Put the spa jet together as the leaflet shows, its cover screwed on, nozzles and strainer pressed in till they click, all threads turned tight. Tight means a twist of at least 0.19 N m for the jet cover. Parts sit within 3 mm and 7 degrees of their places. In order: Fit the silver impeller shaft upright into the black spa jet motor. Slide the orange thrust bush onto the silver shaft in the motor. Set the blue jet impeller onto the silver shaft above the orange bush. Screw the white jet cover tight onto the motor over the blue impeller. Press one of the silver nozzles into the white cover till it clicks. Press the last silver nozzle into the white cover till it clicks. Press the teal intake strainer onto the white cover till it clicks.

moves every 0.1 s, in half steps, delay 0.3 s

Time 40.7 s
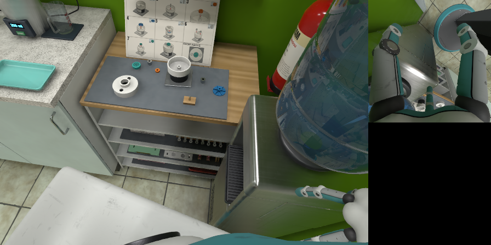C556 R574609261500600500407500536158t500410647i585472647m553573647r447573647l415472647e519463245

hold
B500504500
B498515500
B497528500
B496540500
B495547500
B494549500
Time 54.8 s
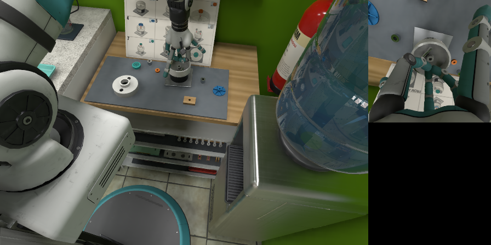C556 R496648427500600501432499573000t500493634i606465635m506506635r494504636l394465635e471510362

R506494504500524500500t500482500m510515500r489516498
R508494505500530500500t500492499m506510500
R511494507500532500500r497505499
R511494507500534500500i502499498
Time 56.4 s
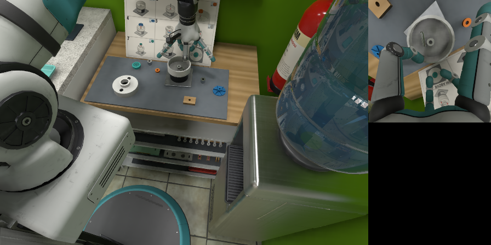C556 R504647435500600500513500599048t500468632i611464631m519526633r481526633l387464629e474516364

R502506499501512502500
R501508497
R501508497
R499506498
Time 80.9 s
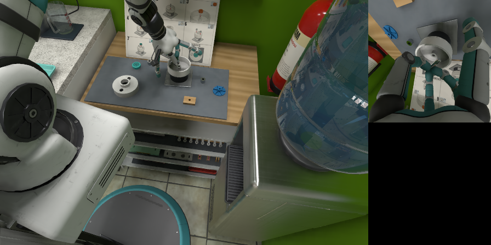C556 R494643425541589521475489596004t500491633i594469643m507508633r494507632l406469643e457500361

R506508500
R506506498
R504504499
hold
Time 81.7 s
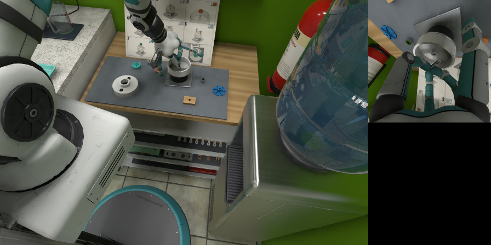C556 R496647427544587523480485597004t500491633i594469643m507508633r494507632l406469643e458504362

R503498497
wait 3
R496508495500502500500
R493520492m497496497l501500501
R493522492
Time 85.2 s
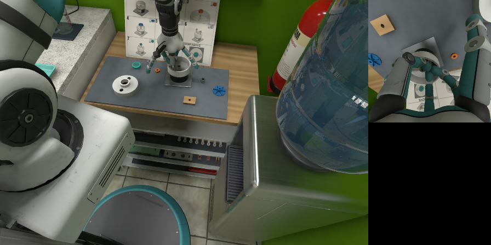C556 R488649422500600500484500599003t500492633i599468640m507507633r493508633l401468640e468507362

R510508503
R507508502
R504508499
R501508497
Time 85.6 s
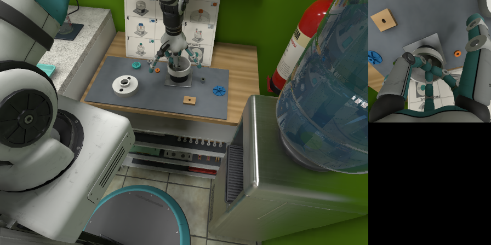C556 R491650424500600500484500599003t500492633i599468639m507507633r493508633l401468640e469509362

R501508497
R501510496i499500501m498498498r503498498l501500500
R501512496i498500502l502500501
R499514496i496501503m497497498l503501502
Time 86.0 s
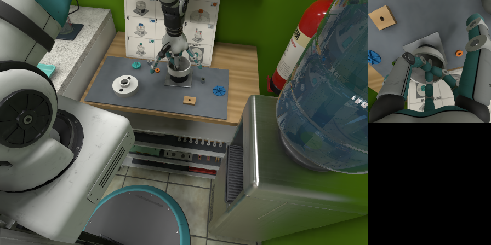C556 R492652424500600500484500599003t500492632i599468639m507508632r493508633l401468640e470511363

R498514494i496501503l503501502
Rl503501502
Rt500503499m497498499l503501501
hold
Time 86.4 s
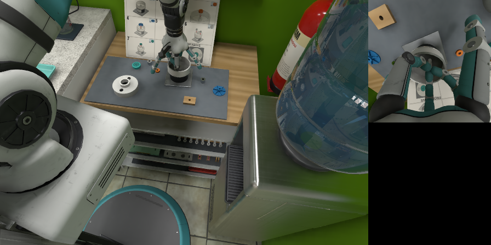C556 R492652425500600500484500599003t500492632i596469642m507507631r493508632l404469641e470511363

hold
Rt500501500m499499500r501499500
Rt500499500m500499500r500499500l499500500
Rm500501500r500501500
Rt500499500m500501500r500501500
Rt500499500m500502500r500502500
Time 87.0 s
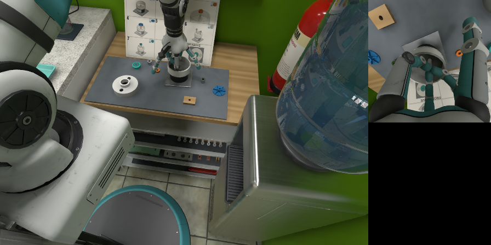C556 R492652425500600500484500599003t500491632i595469643m507507631r493508632l407470642e470511363

Rm501501500r499501500
Rt500495500i501500499m503505500r497504500l499499499
Rt500494500i509497494m503505500r497505500l490497494
Ri512496492m502504501l488496492
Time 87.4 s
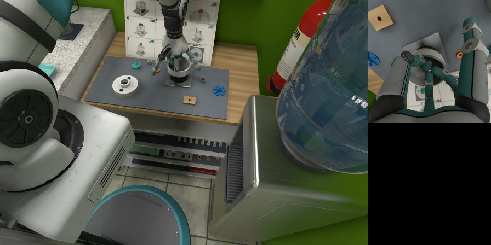C556 R492654424500600500484500599007t500489632i595469643m508509632r492509632l406470642e470512363

Ri512496491m500502501r500502501l488496492
Ri508497493l491497492
Rl494498494
Ri506498495l497499497
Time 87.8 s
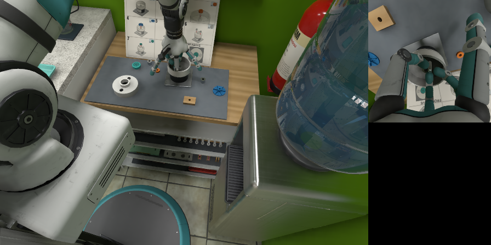C556 R492654424500600500484500599018t500484632i605466636m511513632r489514632l396466637e470512363

Rl498499498
hold
Rt500503500m498497500r502497500l496499496
Rt500504500m497496500r503496500
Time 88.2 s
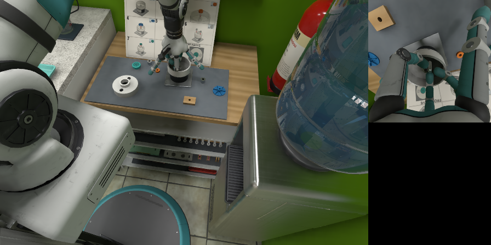C556 R492654424500600500484500599018t500483632i607465634m510514632r490514633l392465633e470512363

Rt500504501m497496500r503496500
Rt500504501m497496500r503496500
Rt500505500m497496500r503496500
Rt500505500m497496500r503496500
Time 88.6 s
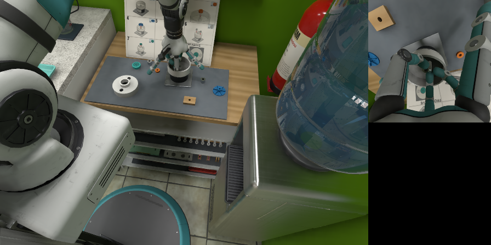C556 R492654424500600500484500599013t500486632i611464631m509512633r491512633l391465633e470512363

Rt500501499m499499499r501499499
Rt500504496i500500499m497497496r503496496l497499498
Rt500507493i497501502m495494493r505494493l501500500
Rt500509492i495502505m494493492r506492492l504501503
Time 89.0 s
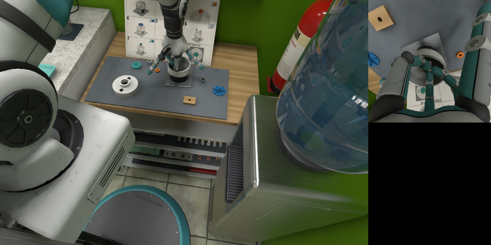C556 R492654424500600500484500599005t500490634i611464631m507508634r494509634l391465633e470512363

Ri495502504m495494494r505493493l506502505
Ri496502503l506502505
Ri496501503m495494495r505493494l506502505
Rt500508494i494502504l506502504
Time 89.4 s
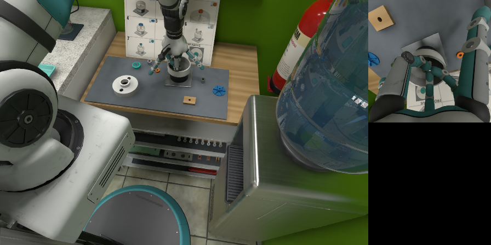C556 R492654424500600500484500599003t500491632i606465636m506507632r494508632l392465633e470512363

Rl506502504
R501496497
R501490497i497501502l504501502
R501484497
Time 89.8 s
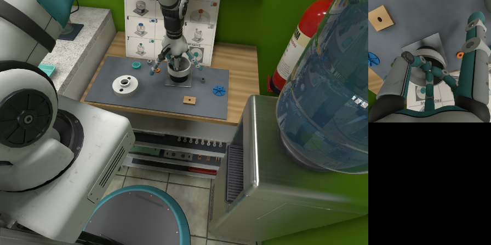C556 R492654424500600500484500599003t500491632i599468640m506507632r494508632l400468640e470512363

R502478499i498501501l503501502
R507474502i499500500l504501502
R515476505
R520482508i498501501l501501501
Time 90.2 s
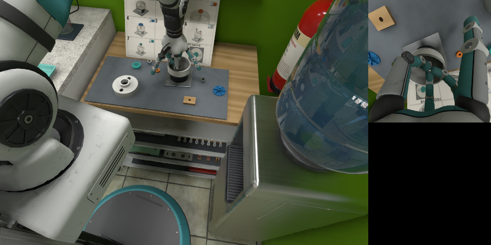C556 R492652424500600500484500599003t500491632i596469642m506507632r494508632l405469642e470511363

R519488506i497501502l501501500
R514494503
hold
Rl502500501
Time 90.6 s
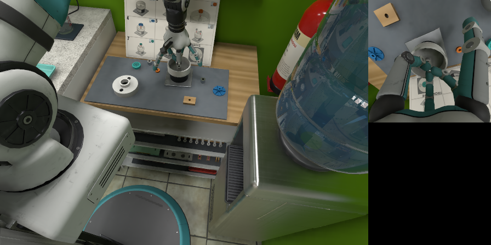C556 R494648426500600500484500599003t500491632i595469643m506507632r494508632l408470644e470509362

hold
hold
R499506498501500497500
R497512499502500495500
R499514498
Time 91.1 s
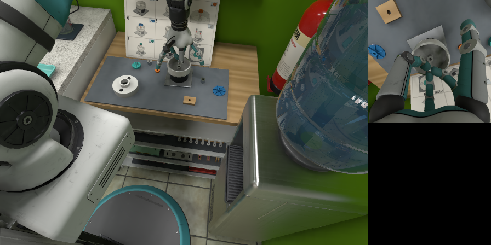C556 R496647426500600500484500599003t500491632i592470645m506507632r494508632l410471645e471509362

R501512497i501500499r506493493
R501508497
R501504497
Ri498500501
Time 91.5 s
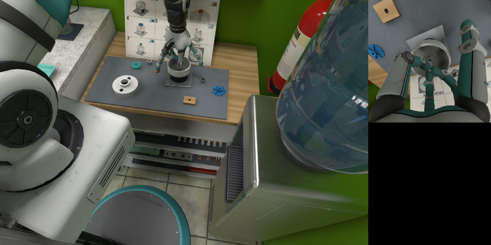C556 R496650426502600501484500599003t500491632i592470645m506507632r494508632l411471645e471511363

R499500498
R499500498
R501500497
R503502497
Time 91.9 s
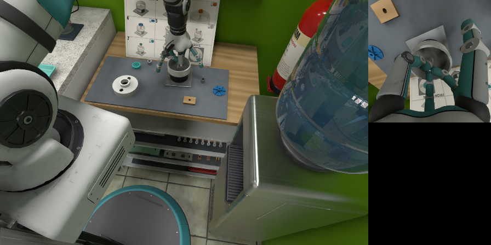C556 R496651426502600501484500599003t500491632i592470644m506507632r494508632l411471645e471512363

R501504497
hold
hold
hold
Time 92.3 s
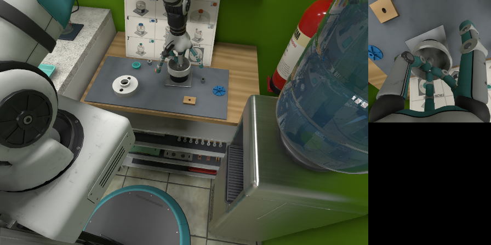C556 R496652426502600501484500599003t500491632i590470645m506508632r494508632l411471645e471512363

R501502497
R501504497
R501506497
R501506497
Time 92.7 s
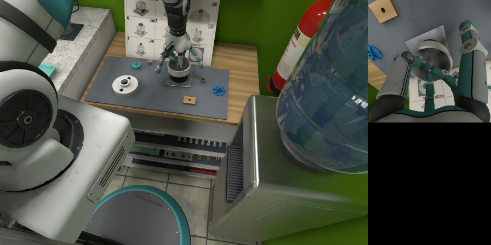C556 R496652427502600501484500599003t500491632i590470645m506507632r494508632l411471645e471513363

hold
R501500497
hold
hold
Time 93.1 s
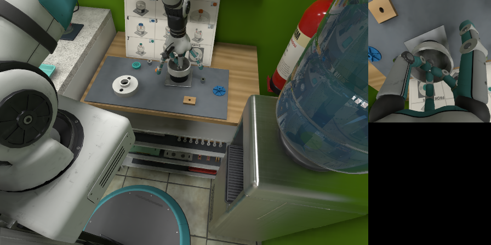C556 R496654427502600501484500599003t500491632i590470645m506508632r494508632l411471645e471514364

hold
Rt500504497m497497497r503496496
Rt500500499m500499500r500499500
Rt500499500m500501500r500501500
Rm501501500r500501500
Rt500499500r500501500
